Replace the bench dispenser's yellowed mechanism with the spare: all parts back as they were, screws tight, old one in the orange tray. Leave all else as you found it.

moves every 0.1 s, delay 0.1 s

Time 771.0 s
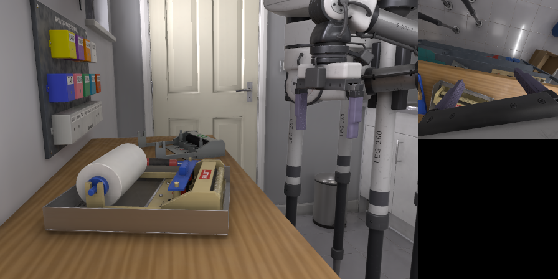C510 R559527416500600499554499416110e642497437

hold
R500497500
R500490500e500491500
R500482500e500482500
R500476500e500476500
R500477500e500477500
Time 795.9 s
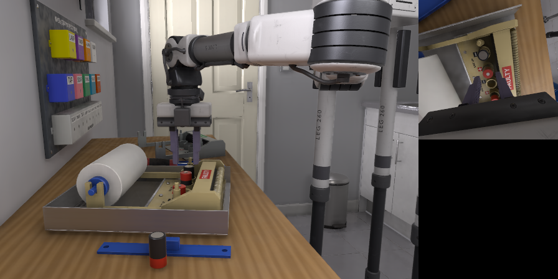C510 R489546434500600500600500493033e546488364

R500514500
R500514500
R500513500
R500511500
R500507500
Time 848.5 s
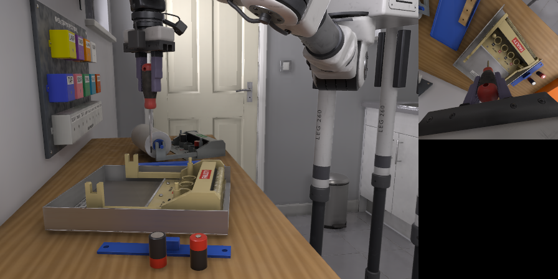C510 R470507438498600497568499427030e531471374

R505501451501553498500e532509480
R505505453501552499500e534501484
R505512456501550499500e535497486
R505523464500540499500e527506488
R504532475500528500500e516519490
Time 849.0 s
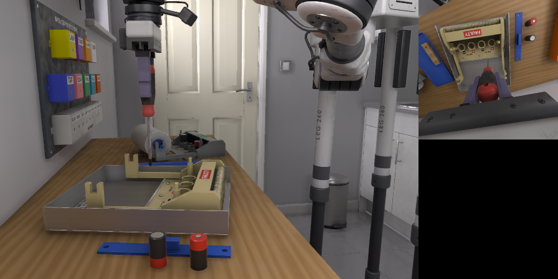C510 R473510414500600500486500401030e548474366

R501535487500515500500
R500530495500506500500
R500518500
hold
hold
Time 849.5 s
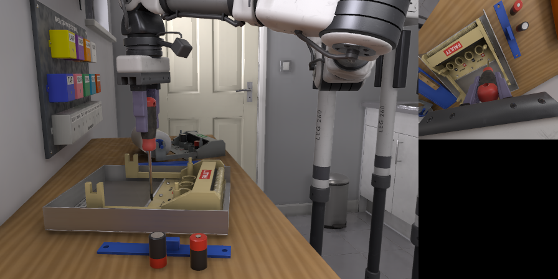C510 R474524409500600500467500406030e550481363

hold
hold
R500506499
R500512499
R500513499
R500509500500496500500
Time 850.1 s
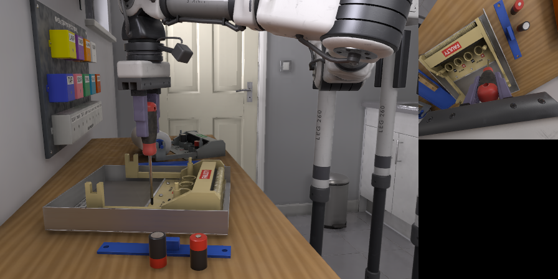C510 R474527409500600500467500406030e550483363

R500504499500476500500
R500503499500454499500
R499503498500440499500
R500502499500437499500
R501502499500437499500
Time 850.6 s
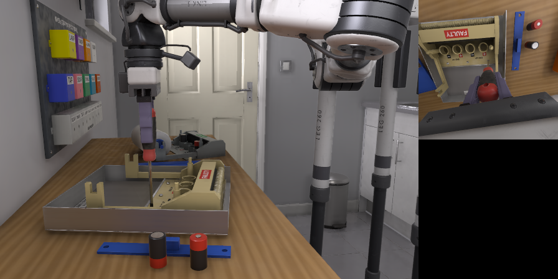C510 R474528408500600500530500405031e551479363

R501502499499437499500
R501502499499437499500
R501502499499437499500
R501502499500437499500
R501502499500437499500
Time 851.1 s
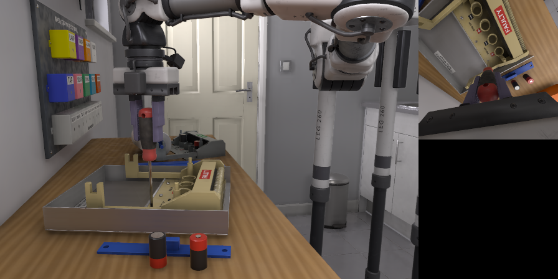C510 R474528408499600500599501483030e553471365

R501502499500437499500
R501502499499437499500
R501502500499437499500e500494502
R501502500499437499500e500499500
R501502500499437499500e498504499
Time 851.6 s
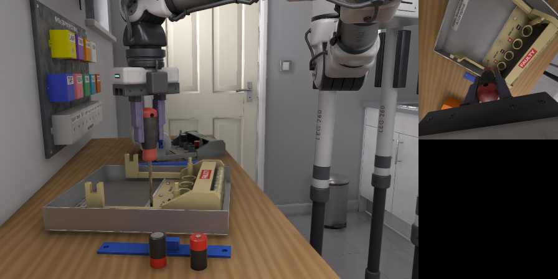C510 R474528408499600500560500580030e554466366

R501502500499437499500e499500500
R501502501499437499500e498499501
R501502500499437499500e498501500
R500502500500437498500
R500502500500437498500e497500501
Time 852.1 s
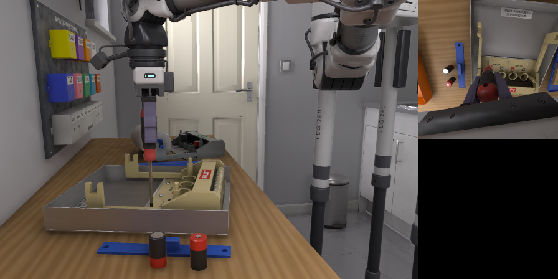C510 R474528409499600500456499590030e554466366

R500502501499437498500e497500501
R500502501499437499500e498498502
R500502500499437499500e498499501
R500502500500437499500
R499502500500437498500e499489504
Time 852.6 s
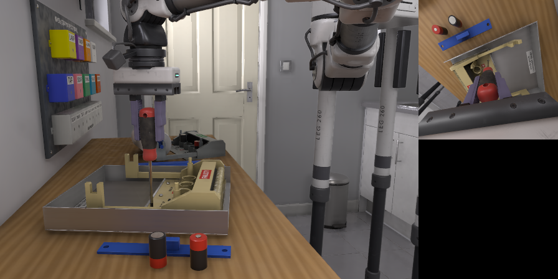C510 R474528409499600500400499501030e554465366

R499502500500440498500
R500502500499461499500
R500502500499484499500
hold
hold
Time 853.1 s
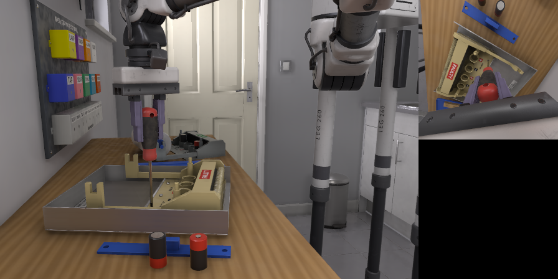C510 R474528409500600500421500439030e554460369

R501496499500514500500
R501491499500529500500
R501492500500544500500
R501496501500554500500
R501500500500559500500e497522493
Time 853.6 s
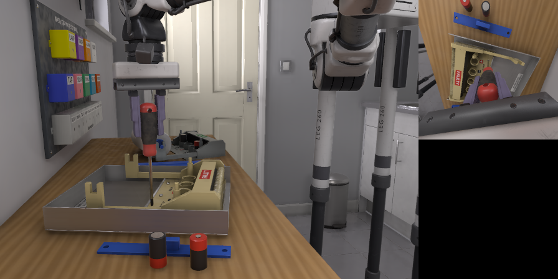C510 R474525409500600500402500479030e554464367

R501500500500560500500
R501500499500560501500
R500500499500560501500
R500501499500560500500
R500501500500560500500
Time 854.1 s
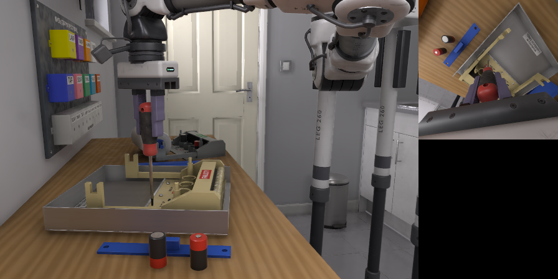C510 R474525408500600500433500575030e553473364

R500500499500560500500
R500500499501560500500
R500500499501560500500
R500500499500560501500
R499500500500560501500
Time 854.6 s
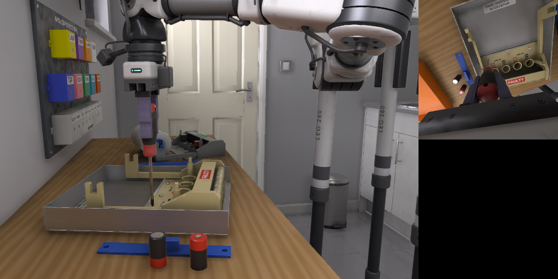C510 R475526408500600500532500595030e552481363

R499500500500560500500e499499500
R499501500500560500500
R499500499500559500500
R499501500500560500500e497508500
R498500500500560500500e500494501
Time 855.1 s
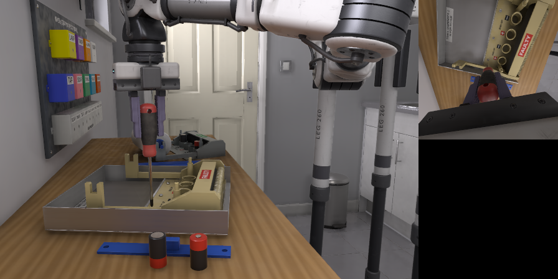C510 R474526408500600500598500520030e550483363

R499500501500560500500
R500499501501560500500
R499501501501560500500e499507499
R499501500500556501500e501493501
R500500500500536501500
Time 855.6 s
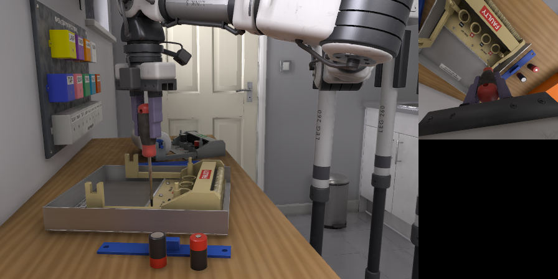C510 R473526408500600500566500425030e550482363

R501499501500515500500e501492501
R500500500
hold
hold
hold
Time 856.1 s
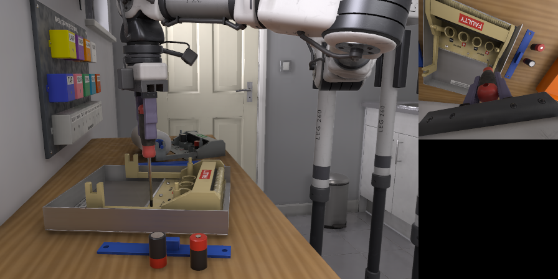C510 R473526408500600500547500412030e551480363

R500501501
R500503501
R500505501500499500500
R500504500500489500500
R500502499500476500500
R500501499500459500500
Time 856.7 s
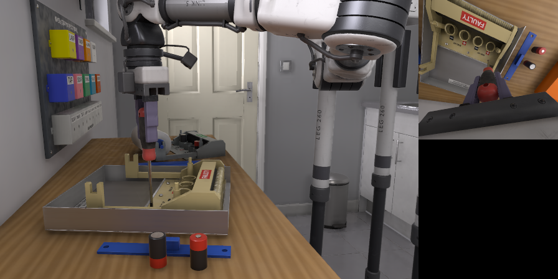C510 R473528408500600500560500420030e551480363

R501500499500446500500
R501500499499440500500
R501500500499439499500
R501501500499439499500
R501501499500438500500
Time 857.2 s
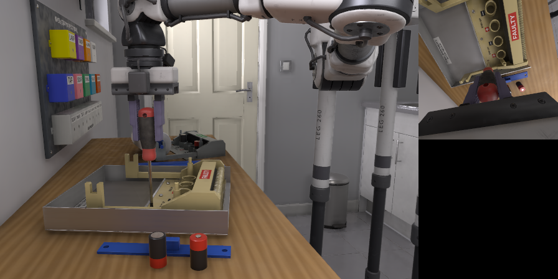C510 R474528408500600500600500509030e552473364

R501501499500438500500
R501501500500438499500
R501501501499438499500
R501501501499439499500e500492503
R501501500500439499500e500500500
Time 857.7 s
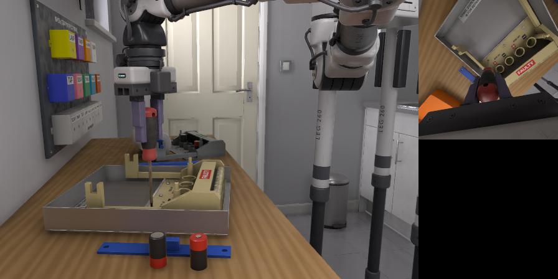C510 R474528408499600500539500592030e554465366

R500501500500438499500e499500500
R500501501500438499500e498504499
R500501501499439499500
R500501501499439499500e498501500
R500501501500438499500e498499501
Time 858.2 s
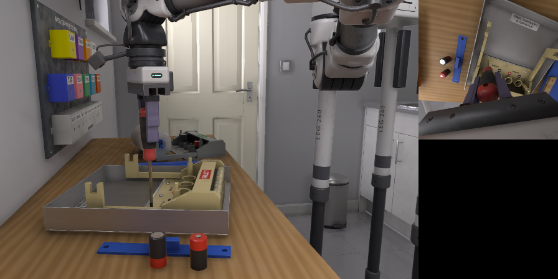C510 R474528409499600500437499578030e554466366

R499501501500438499500e498497502
R499501500500438499500e498502500
R499501500500439499500
R499501500500439499500e499491504
R499501500500438499500e499496502
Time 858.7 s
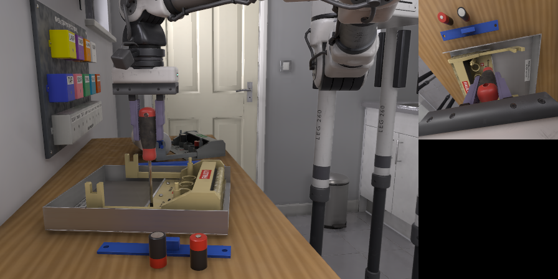C510 R474527409500600500402500481030e554464367

R499501500499442499500e498501500
R500501500500462499500
hold
hold
R500501500
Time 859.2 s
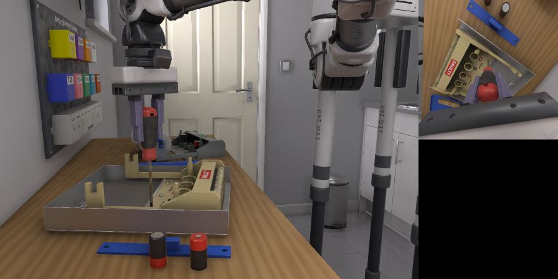C510 R474527409500600500427500432030e554463367

R500500500500503500500
R500495500500514500500
R500490500500529500500
R501491500500544500500
R501496501500554500500
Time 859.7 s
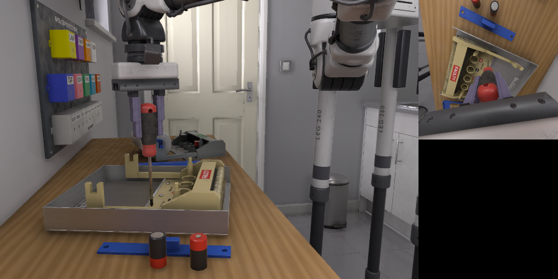C510 R474525409500600500407500462030e553465367

R501500500500558500500e497521494
R501501500500560500500
R501501499500560501500
R501500500500560501500
R500500499500560500500
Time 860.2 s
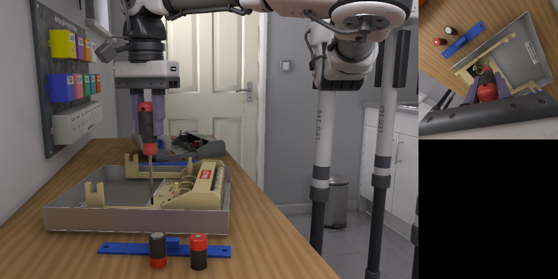C510 R474525409500600500420500561030e552474364

R500500499500560500500
R500500499501560500500
R501501499501560500500
R500500499500560501500
R500501499500560501500e500501500
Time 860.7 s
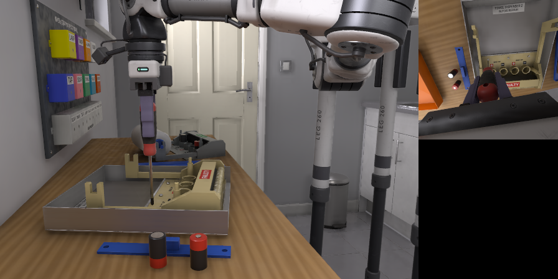C510 R475525408500600500513500599030e551481363

R499500499500560500500
R499500499500560500500
R499500500500560500500e497506500
R499501500500560500500e500494501
R499500500500560500500
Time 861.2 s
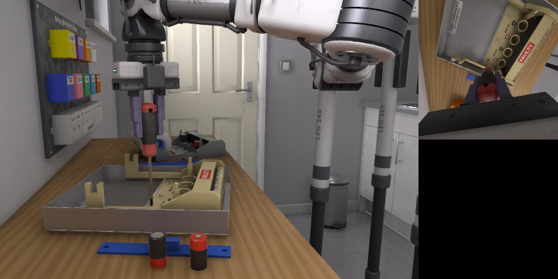C510 R474526408500600500593500537030e551482363

R499500500501560500500
R499501500501560501500e500506499
R499501500500560501500e501493501
R500500501500560501500
R500500501500556500500
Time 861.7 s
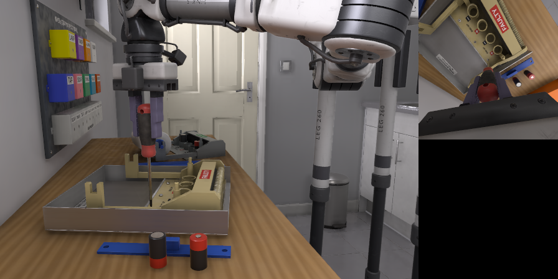C510 R474526408500600500578500438030e551482363

R499500500500536500500
R499500500500515500500
hold
hold
R501500501
R501501501
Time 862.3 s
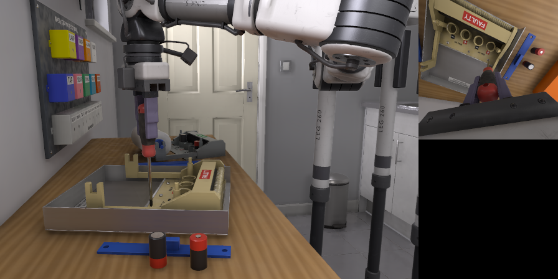C510 R473526408500600500554500416030e550484363

R501503501
R500505500500498500500
R500504499500488500500
R500502499500476500500
R501501500500460500500
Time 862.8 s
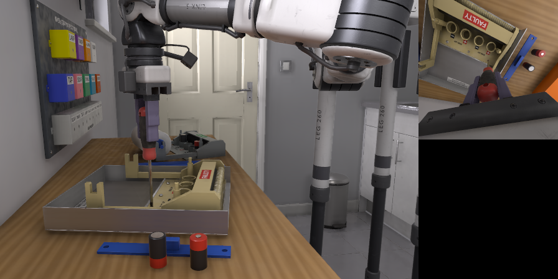C510 R474528408500600500563500422030e550483363

R501500500500448499500
R501500499500441499500
R501500499500440499500
R501500500500440499500
R501500500500440499500
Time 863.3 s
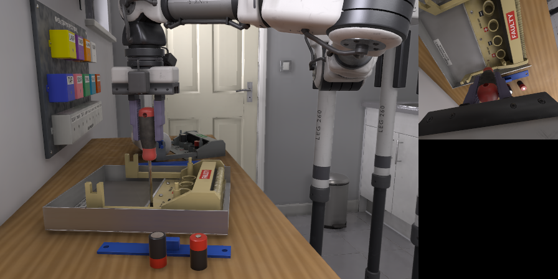C510 R474527408499600500600501505030e552477364

R501500500500440499500
R501500500500439499500
R501501501500439499500
R501501501499440499500
R501501501500440499500
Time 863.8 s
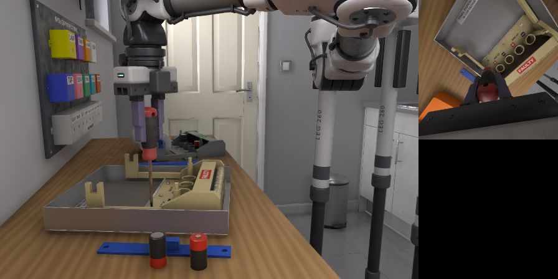C510 R474527408499600500545500589030e554468365

R500501501500440499500e500491503
R500501501500440499500e498498501
R500501501500440498500
R500501501500440499500e498502500
R500501501500440499500e498502500
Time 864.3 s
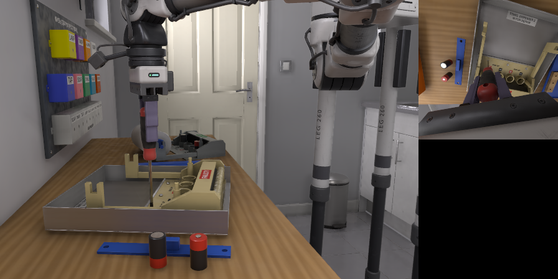C510 R474527409500600500444500583030e554465366

R499501501500440499500e498502500
R499501500500439499500e498501500
R499501500500439499500
R499501500500440499500e497503500
R499501500500440499500e498502500
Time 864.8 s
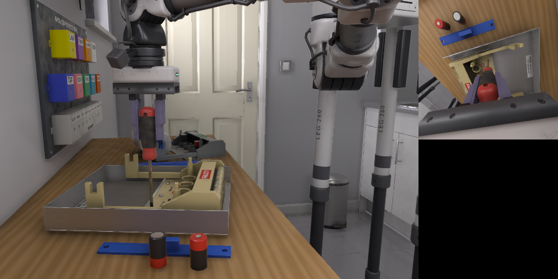C510 R474527409500600500400500492030e553465367

R499501500500443499500
R499501499500463500500
R500501500500485500500
hold
hold
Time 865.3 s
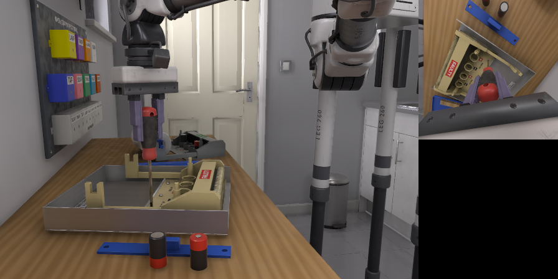C510 R474527409500600500425500433030e554463367

R500495500500514500500
R500490500500530500500
R500491500500545500500e498514495
R501496500501554500500
R501500500500559500500
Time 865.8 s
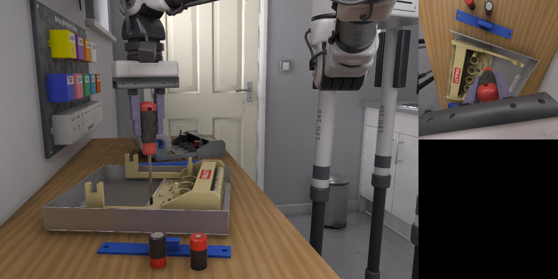C510 R474525409500600500404500473030e553468366

R501500500500560501500
R501500500500560501500
R501500499500560500500
R501501499500560500500
R500501499500560500500
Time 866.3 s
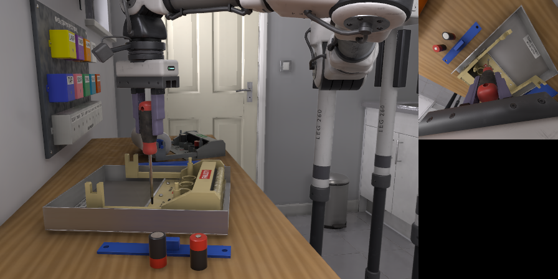C510 R474525409500600500429500570030e552475364

R500500499500560501500e498518497
R500500499500560501500
R500500500501560500500
R500500499500560500500e499498501
R499501499500559500500
